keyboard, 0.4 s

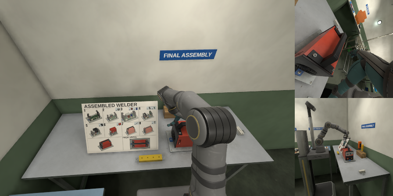R 181 539 391, -6 94 -34, 98 0 -19, 81, tips 12 -30 90, 17 109 91, 3 110 92. Base. Camera 715, 0 64 77, 100 0 0

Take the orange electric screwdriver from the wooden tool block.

> d2 r13 w12 i1 q2 thumb 1 11 10 index 1 -13 10 middle 0 -14 10
